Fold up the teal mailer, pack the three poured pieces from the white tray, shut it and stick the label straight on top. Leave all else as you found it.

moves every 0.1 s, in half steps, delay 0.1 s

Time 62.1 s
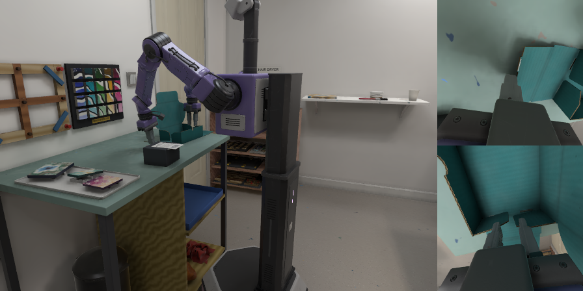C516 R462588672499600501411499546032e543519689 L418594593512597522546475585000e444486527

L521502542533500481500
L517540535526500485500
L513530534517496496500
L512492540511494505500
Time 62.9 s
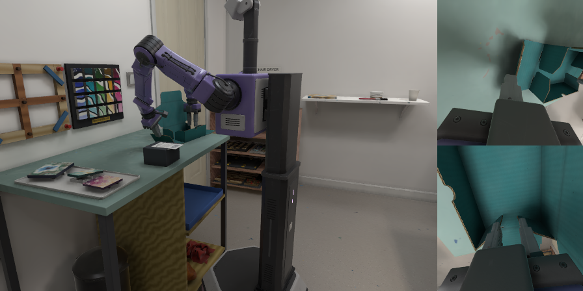C516 R462588672499600501411499546033e543519689 L424588607517586547541450576000e440489520

L511482541501494513500
L515494544506494508540
L521506554509494506540
L524510557511494505537
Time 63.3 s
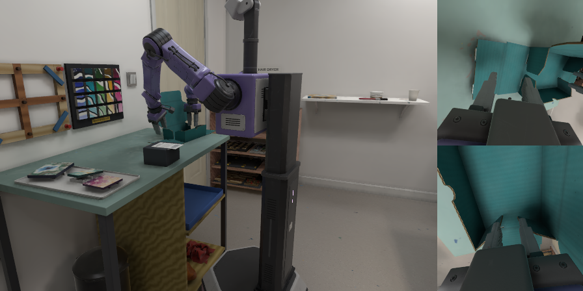C516 R462589672499600500411499546033e543519689 L427584615507587549542453578053e446484527

L519508543
hold
hold
hold
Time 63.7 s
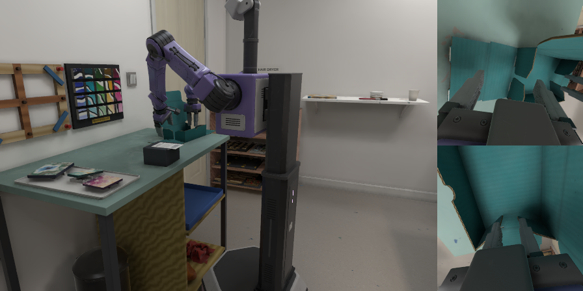C516 R462589672499600500411499546033e543519689 L430585623504585553541450576090e447484532

hold
hold
L500500500
L501500496
hold
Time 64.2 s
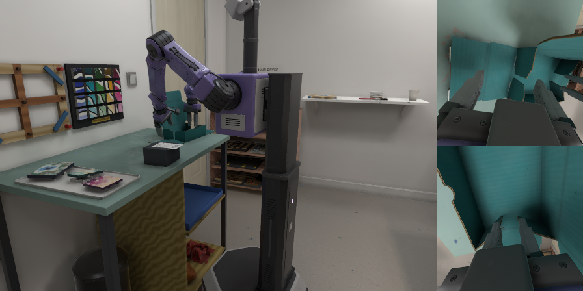C516 R462589672499600500411499546033e543519689 L430585623504584553541450576090e447484532

hold
hold
L512496519470504504500e543486563
L527492537439510507460
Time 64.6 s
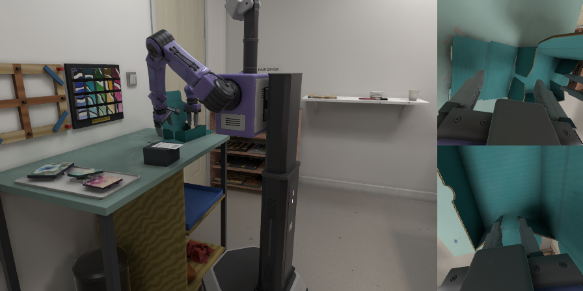C516 R462589672499600500411499546033e543519689 L430585622504584553541450576090e447484532

L538490552420512509460
L543500555420512509460e578550647
L534534540443508508480e528576603
L521570523468504505500e487582559
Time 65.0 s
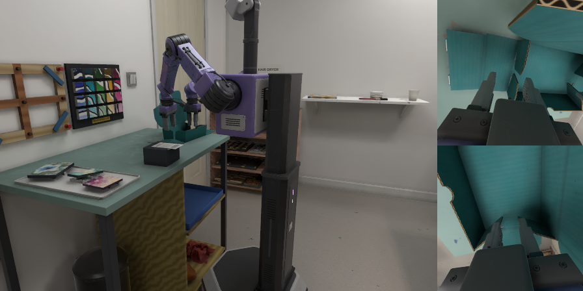C516 R462588672499600500411499546032e543519689 L436584630502599513548487587045e462486556

L506582508e468568524
L502570502e469550509
L500552502e477534503
L500538500e484524500
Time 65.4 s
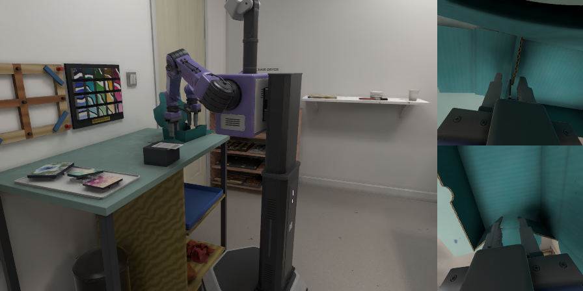C516 R462588672499600500411499546033e543519689 L439596633500600499549501587029e458499564

L500522500
L500508500500500500470
hold
hold
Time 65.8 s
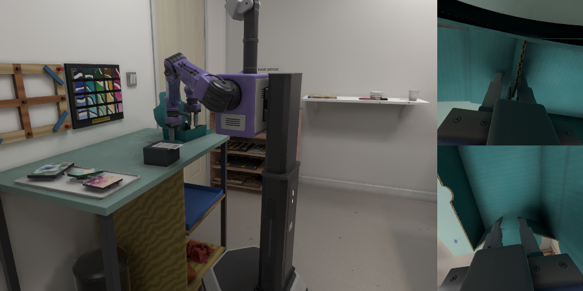C516 R462588672499600500411499546033e543519689 L439601633500600499549501587025e456503564

hold
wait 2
L498506500
R500506500 L498510500e490510498
R500504500 L498516500e486516497
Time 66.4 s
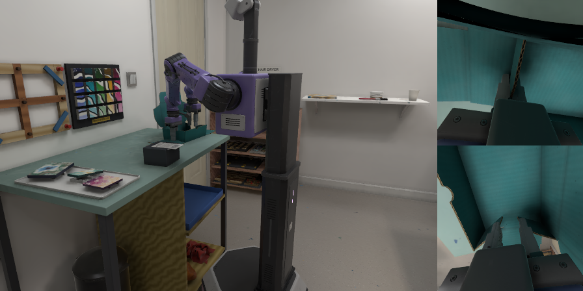C516 R462588672499600500411499546033e543519689 L439601633500600499549501587006e456503564

R500496500 L498520500e486518497
R500478502
R502460509
R517458543500502498500e527496506
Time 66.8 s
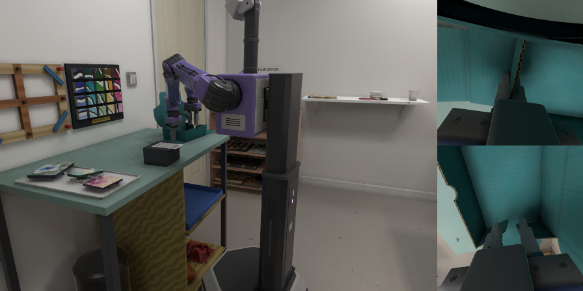C516 R462586672499600500411499546033e543519689 L439601633500600500549500587007e454504563

R536468578500510498500
R542482594498532500500 L498520500
R540492587498554500500
R535500573498572500500
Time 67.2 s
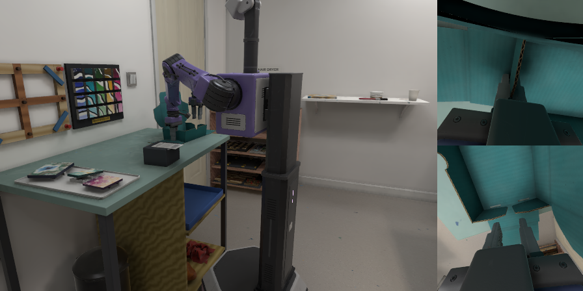C516 R469580685499600500418499557033e551518691 L439601633500600500549500587007e454504563

R532502567500580498467
R531504564500582498500e534504502
R533506565500582498500e533506501
R532508567500580500500e533508501
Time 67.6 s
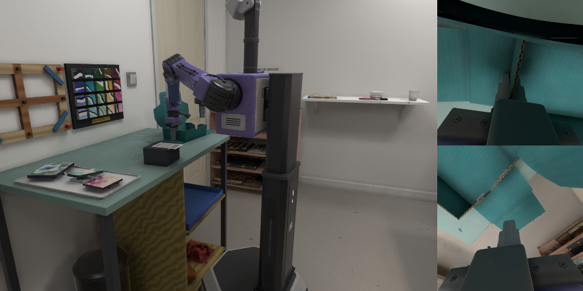C516 R476580697499600500456500590000e558518691 L439602633500600500549500587007e454504564

R533510565500580500500e529504500
R529522562500582500500e520504500
R526534557498582500500e514508501
R522548548498582500500e508510502
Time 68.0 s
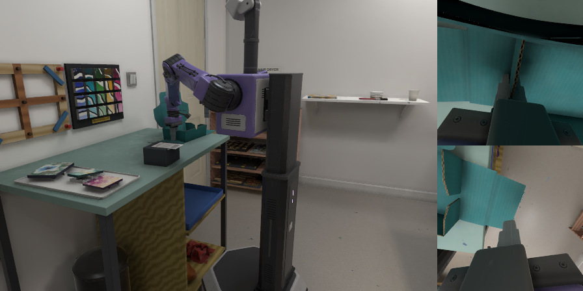C516 R483582709499600500508500600000e564519692 L439602633500600500549501587006e454504563

R516554538500576500500e502512502
R509540523500552498500e504512501
R502520511e502508500
hold
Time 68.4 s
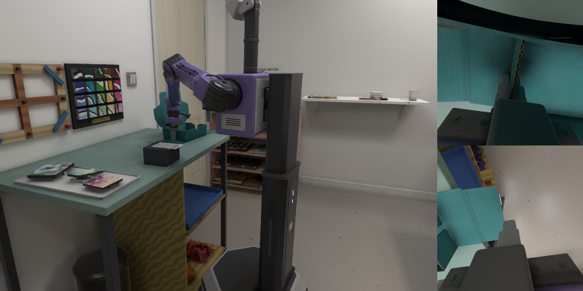C516 R486590715499600500549500587000e565521692 L439602634500600500549501587006e454504563

hold
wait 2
R493502503500500500500
R493504503
R493504503
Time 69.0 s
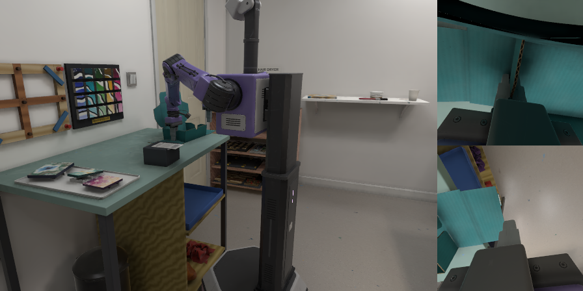C516 R486590715499600500549500587000e565521692 L439602634500600500549501587006e454504563

hold
hold
hold
R496534501
R496562501 L497516497
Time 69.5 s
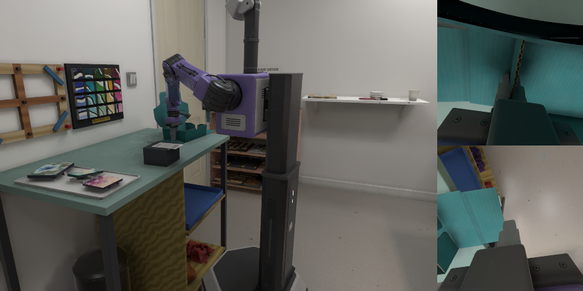C516 R485591716499600500549500587000e564521692 L439602634500600500549501587006e454504563

R496568501
R496548501500498498500 L498514500
R498532500
R497526497
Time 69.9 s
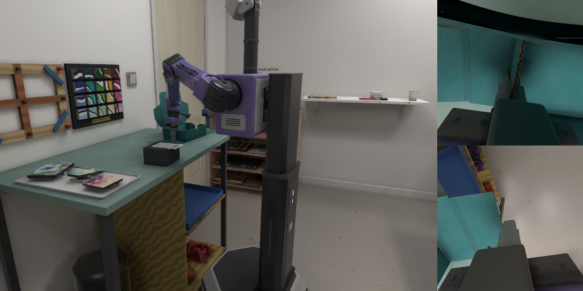C516 R485602715500600500549500587000e562523692 L439602633500600500549501587006e454504563

R492518492
R489508485
R490494488496500501500
R492482492490500506500
